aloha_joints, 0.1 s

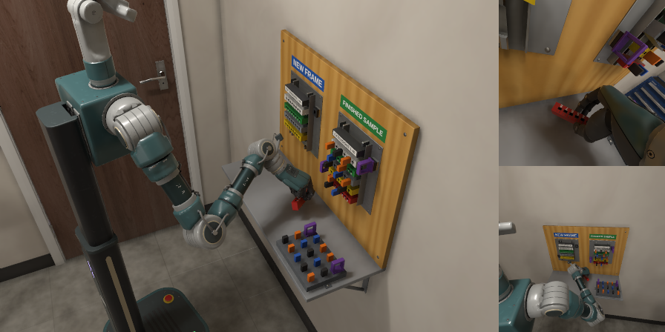R joints 8 31 -12 110 -8 -93 76, 512 -324 966, 17 -3 -98, 49 -87 11, 16, tips 15 30 124, 24 61 125, 6 61 126, -10 43 56, -22 42 51. Torso joints 845. Base. Camera -281 -1131 1974, 46 64 -62, 80 -60 -3
[0.148, 0.537, -0.218, 1.923, -0.145, -1.617, 1.333, 0.17, 0.015, 0.030, 0.124, 0.024, 0.061, 0.125, 0.006, 0.061, 0.126, -0.010, 0.043, 0.056, -0.022, 0.042, 0.051, 0.845, 0.000, 0.000, 0.000]

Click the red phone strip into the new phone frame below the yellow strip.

[0.148, 0.586, -0.276, 1.951, -0.155, -1.599, 1.240, 0.01, 0.015, 0.041, 0.121, 0.023, 0.056, 0.124, 0.005, 0.055, 0.123, -0.011, 0.043, 0.056, -0.021, 0.041, 0.051, 0.845, 0.000, 0.000, 0.000]
